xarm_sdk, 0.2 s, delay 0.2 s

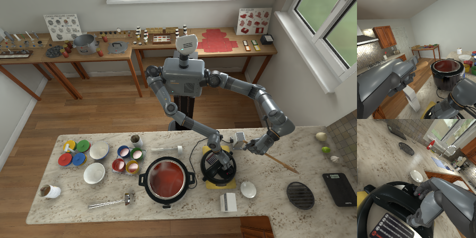R 561 325 123, 1 0 -100, 64 77 1, 57, tips 17 10 124, 27 84 125, 6 84 125, -16 84 121. L 580 392 427, 5 -48 -87, -87 41 -28, 0, tips 57 -99 77, 25 -46 56, 6 -44 53, -14 -42 47. Base. Camera 922 70 1272, -51 -7 -86, -11 99 -1
right.set_servo_cartesian([561.4, 324.6, 123.1, 179.6, 0.6, 140.1])
right.set_gripper_position(505)
right.move_thumb(16.6, 10.0, 123.7)
right.move_index(26.9, 83.5, 124.6)
right.move_middle(5.6, 83.7, 124.8)
right.move_ring(-15.9, 83.9, 120.8)
left.set_servo_cartesian([580.3, 392.4, 427.2, -162.1, -23.4, -122.8])
left.set_gripper_position(0)
left.move_thumb(57.0, -98.9, 77.1)
left.move_index(25.3, -45.5, 56.4)
left.move_middle(5.6, -43.8, 52.9)
left.move_ring(-13.7, -41.7, 47.1)
base.move(0.0, 0.0, 0.0)

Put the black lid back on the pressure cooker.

right.set_servo_cartesian([561.4, 324.4, 97.3, 179.6, 0.6, 140.1])
right.set_gripper_position(507)
right.move_thumb(16.7, 10.1, 123.7)
right.move_index(26.8, 83.1, 124.6)
right.move_middle(5.6, 83.2, 124.8)
right.move_ring(-15.8, 84.1, 120.8)
left.set_servo_cartesian([580.3, 391.9, 401.8, -162.1, -23.3, -122.8])
left.move_index(25.3, -46.8, 55.5)
left.move_middle(5.6, -45.9, 52.5)
left.move_ring(-13.6, -43.5, 46.0)
